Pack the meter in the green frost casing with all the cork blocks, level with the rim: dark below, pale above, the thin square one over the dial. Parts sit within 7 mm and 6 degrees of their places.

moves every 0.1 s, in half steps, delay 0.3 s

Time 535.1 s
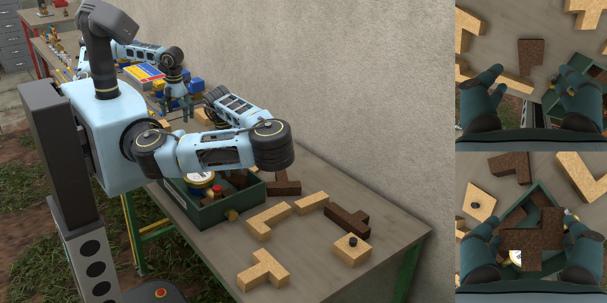C532 R503677519524596514498515401098t519443631i519557631m481562630r481438630e522619442 L450678599500600500584500446084t519550631i519450631m481450631r481550631e376618619

R494522511495468484500m500463502r500536502
R498516503m500463502r500537502
R498510499m500462502r500538502
Rr500538501
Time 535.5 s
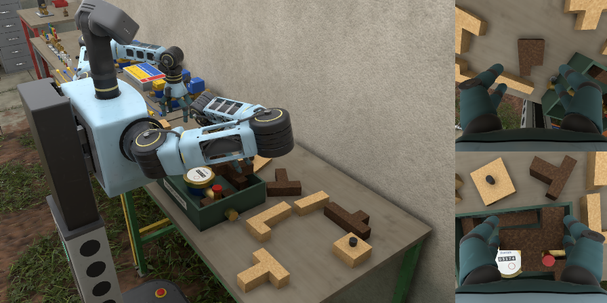C532 R501681527537590523550502413098t519443631i519557631m481561630r481438630e523618452 L450678599500600500584500446084t519550631i519450631m481450631r481550631e376618619

Rm500461501r500539501
Rm500460501r500540501
Rm500459501r500540501
Rm500458501r500541501
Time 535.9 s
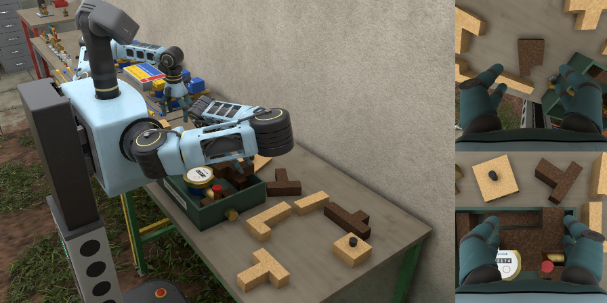C532 R501684528538589525555500417098t519443631i519557631m481562630r481439630e523619453 L450678599500600500584500446084t519550631i519450631m481450631r481550631e376618619

hold
Rm500457500r500542500
hold
R500498497m500456500
Rr500543500
Rm500456500
Rm500455500r500544500
R500500497
Rm500454500r500545500
R500502497
R500504497r500546500
R501520496502502501500m500453500
R501542498r500547500
R501558498m500452500
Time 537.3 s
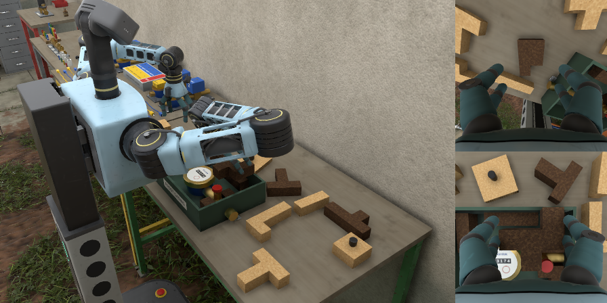C532 R501684528538589525555500416098t519443631i519557631m481561630r481439630e523619453 L450678599500600500584500446084t519550631i519450631m481450631r481550631e376618619

R498560499r500548500
R500548497
R498532496
R498518496
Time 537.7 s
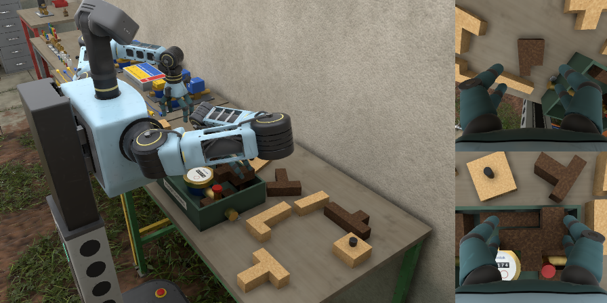C532 R502691528537589525554501416098t519443631i519557631m481561630r481439630e523623454 L450678599500600500584500446084t519550631i519450631m481450631r481550631e376618619

hold
R498502499
hold
hold
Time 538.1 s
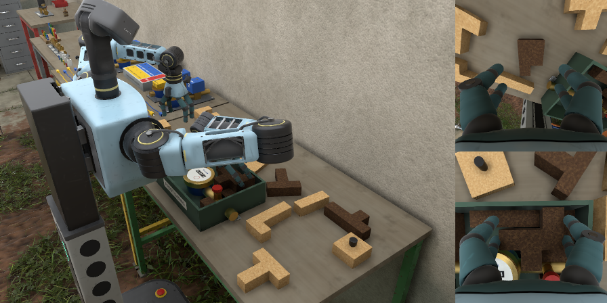C532 R502696528538589525554501416098t519443631i519557631m481561630r481439630e524625454 L450678599500600500584500446084t519550631i519450631m481450631r481550631e376618619

R498516499
R498530499500498500500
R498528499
R500516497
hold
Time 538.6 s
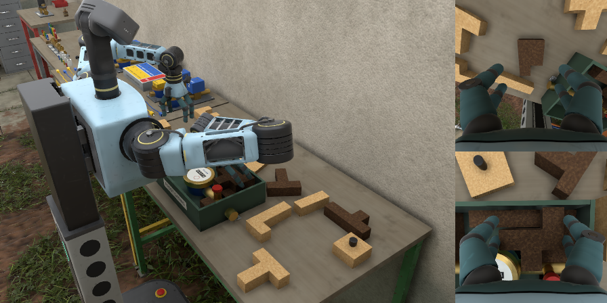C532 R502697528538589525554501416098t519443631i519557631m481561630r481439630e524626455 L450678599500600500584500446084t519550631i519450631m481450631r481550631e376618619

hold
hold
Rt500493500i500502501m500483504r500517504
Rt500491500m500502501r500498501
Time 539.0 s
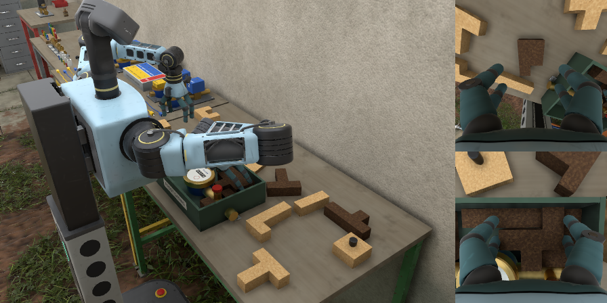C532 R502701528537589525555501416098t519443631i519557631m481561630r481439630e524628455 L450678599500600500584500446084t519550631i519450631m481450631r481550631e376618619

Rt500491499i500503501m500500502r500500502
Ri500504500
Ri500505499m500501501r500499501
Rt500499500i500506499m500505499r500495499
Ri500506499
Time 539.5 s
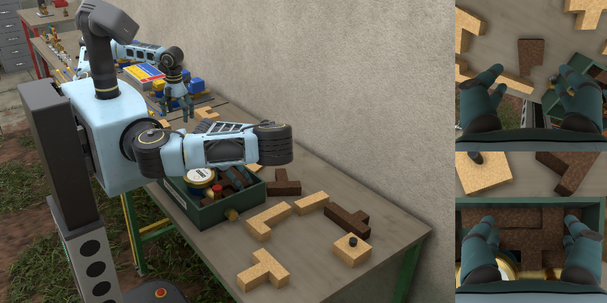C532 R502701528537589525555501416109t519434631i519560632m481564631r481436631e524628455 L450678599500600500584500446084t519550631i519450631m481450631r481550631e376618619

hold
hold
R498472499t500499499i500501499m500501499e497478500
R498442499m500501499r500499499
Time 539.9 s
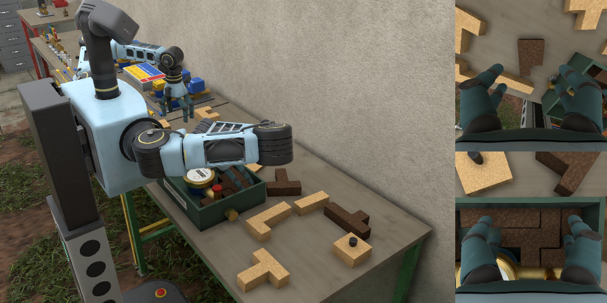C532 R502701528537589525555501416112t519432630i519566631m481566631r481434631e524628455 L450678599500600500584500446084t519550631i519450631m481450631r481550631e376618619

R498420499
R498420499
R498444499
hold
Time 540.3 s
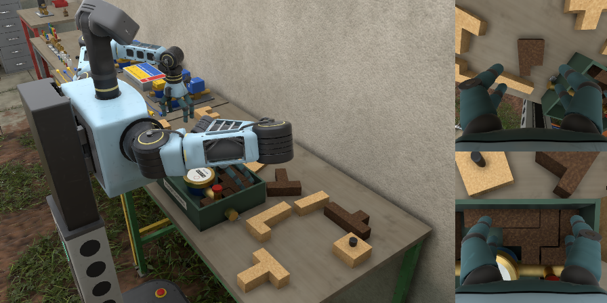C532 R502697528537589525555501416112t519432630i519568630m481568630r481432630e524625455 L450678599500600500584500446084t519550631i519450631m481450631r481550631e376618619

R500490497
hold
hold
hold
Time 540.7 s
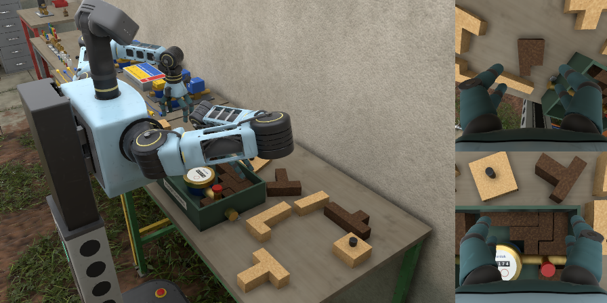C532 R501687528537589525555501416112t519431629i519568630m481568630r481432630e523620453 L450678599500600500584500446084t519550631i519450631m481450631r481550631e376618619

R532502504497512523500t500499500i500501500m500501500r500499500 L487498517
R570504511492524550500 L474498538
R612506518486542577500 L465500552
R636510524481550594500 L465500552
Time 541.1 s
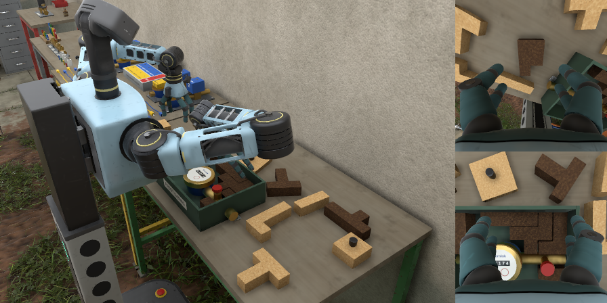C532 R502687528536590524554501416112t519431629i519568630m481568630r481432630e523620452 L449678599500600500584500446084t519550631i519450631m481450631r481550631e375619619

R640518524475554595500 L475500536
R636528524472552589500
R611534520474542573500
R581538512477532556500
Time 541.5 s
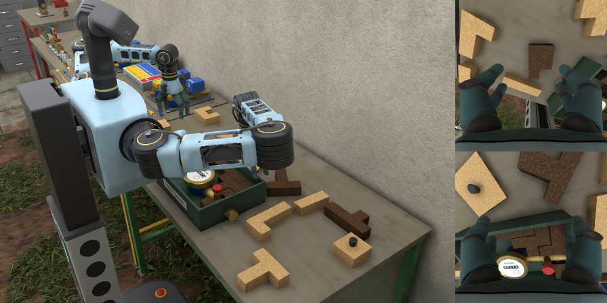C532 R522689531493599509527510404112t519430629i519569629m481569630r481431630e524626450 L444678608500600499584499446084t519550631i519450631m481450631r481550631e368624617

R550530508484520533500
R526522502490512520500
R511512499494506508500
hold
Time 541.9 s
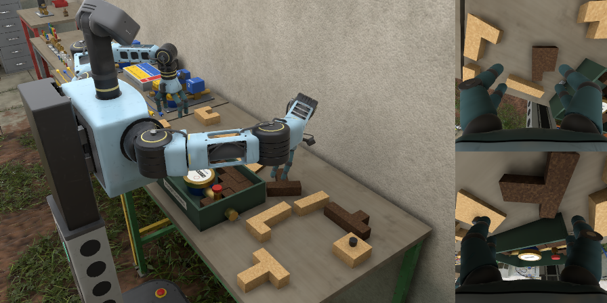C532 R536694534460592501505503400112t519430629i519569630m481569630r481431630e523632464 L444678609500600500584500446084t519550631i519450631m481450631r481550631e367624617

hold
hold
hold
hold
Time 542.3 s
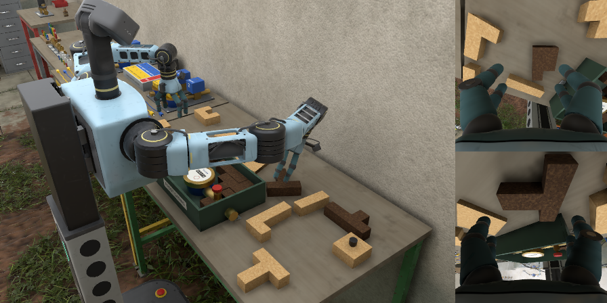C532 R538696534454589499501500400112t519430629i519569630m481569630r481431630e522635471 L443678609500600500584500446084t519550631i519450631m481450631r481550631e367624617

R498498499
L500498497
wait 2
R500524497 L500498497
R500548497
R500560497
R500556497
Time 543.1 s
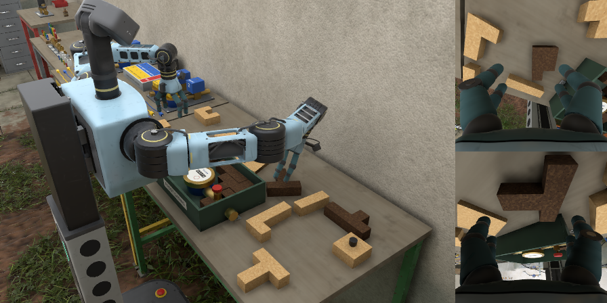C532 R538697534455589499501500400112t519430629i519569630m481569630r481431630e522636471 L444678608500600500584500446084t519550631i519450631m481450631r481550631e367624617

R500536497
hold
hold
hold
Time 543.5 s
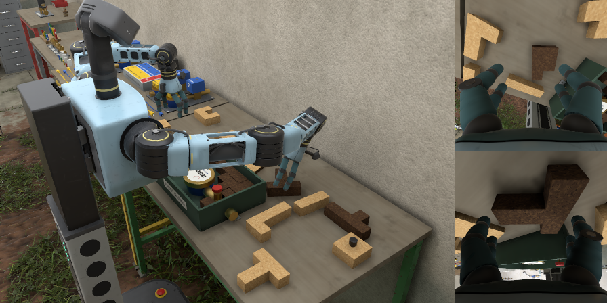C532 R539705534455589499501500400112t519430629i519569630m481569630r481431630e521639473 L444678608500600500584500446084t519550631i519450631m481450631r481550631e368624617

hold
Rt500512502i500488502m500493502r500512502
hold
Rm500492501r500510501
Rt500500501i500500501m500495500
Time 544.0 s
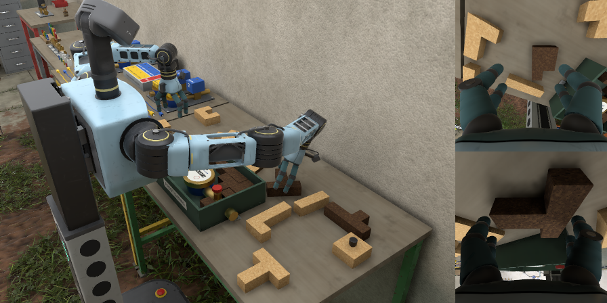C532 R539707534455589499501500400112t519432630i519568630m481568630r481432630e520640473 L444678608500600500584500446084t519550631i519450631m481450631r481550631e367624617

Rm500496500
Rt500503501i500495502m500499500r500501500
Rt500518503i500474504m500479504r500522503
Rt500532502i500452501m500457501r500543499
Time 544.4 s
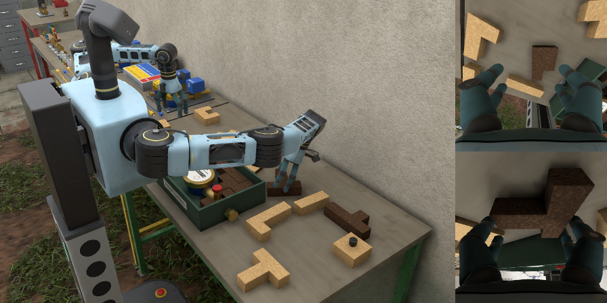C532 R539707534455589499501500400112t519437631i519565630m481561631r481442631e520640473 L444678608500600500584500446084t519550631i519450631m481450631r481550631e367624617

Rt500541500i500439495m500445495r500554492
Rt500535501i500445498m500463495r500536493
Rt500527502i500456501m500493499r500506499
Rt500518502i500467503m500520504r500480505
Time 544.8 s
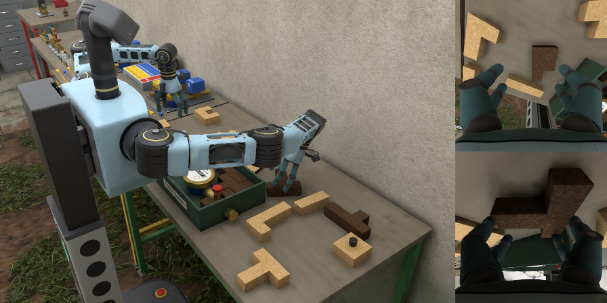C532 R539706534455589499501500400107t519440631i519563631m481536635r481467634e521640473 L444678608500600500584500446084t519550631i519450631m481450631r481550631e367624617

Rt500512502i500477504m500531505r500469506
Rt500509502i500482504m500530502r500471503
Rt500507502i500486504m500525500r500477501
Rt500505502i500492502m500520498r500484499
